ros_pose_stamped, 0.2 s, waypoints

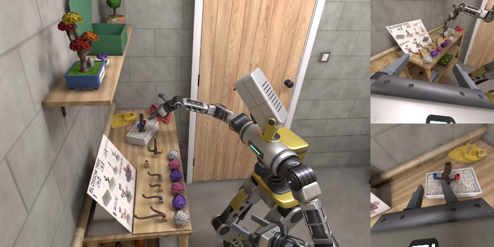R 434 -643 209, 70 -42 -58, -51 -86 0, 44. L 327 275 237, 35 -92 -19, -91 -28 -31, 110. Base. Camera 787 777 1034, -33 -79 -51, -93 37 3
right_pose: {position: {x: 0.4342, y: -0.6433, z: 0.2092}, orientation: {x: 0.856, y: -0.236, z: 0.443, w: 0.123}}
right_gripper: {position: 0.0444}
left_pose: {position: {x: 0.3267, y: 0.2746, z: 0.2375}, orientation: {x: 0.557, y: -0.534, z: 0.575, w: 0.272}}
left_gripper: {position: 0.1100}
base: {forward: 0.0000, left: 0.0000, turn_left: 0.000}

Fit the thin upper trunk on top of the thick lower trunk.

right_pose: {position: {x: 0.4166, y: -0.4967, z: 0.1892}, orientation: {x: 0.883, y: -0.124, z: 0.449, w: 0.061}}
right_gripper: {position: 0.0505}
left_pose: {position: {x: 0.3270, y: 0.2739, z: 0.2375}, orientation: {x: 0.557, y: -0.534, z: 0.575, w: 0.272}}
